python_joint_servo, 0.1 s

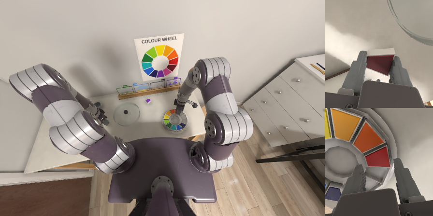R joints -11 21 40 99 1 19 -65, 393 -123 853, 1 0 -100, 96 -27 1, 46. L joints 42 18 38 107 -1 16 -66, 295 402 862, 1 1 -100, -42 -91 -1, 38. Torso joints 701. Base. Head 0 60. Camera 8 2 1560, 50 0 -87, 0 -100 0
right.servo_j([-0.188, 0.360, 0.703, 1.730, 0.014, 0.338, -1.127])
right.gripper.move(0.046)
left.servo_j([0.733, 0.318, 0.658, 1.871, -0.019, 0.279, -1.149])
left.gripper.move(0.038)
torso.move(0.701)
base.move(0.000, 0.000, 0.000)
head.move(-0.001, 1.051)

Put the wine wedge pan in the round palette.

right.servo_j([-0.072, 0.313, 0.705, 1.776, 0.012, 0.346, -1.121])
left.servo_j([0.623, 0.204, 0.643, 1.970, 0.002, 0.318, -0.971])
left.gripper.move(0.032)
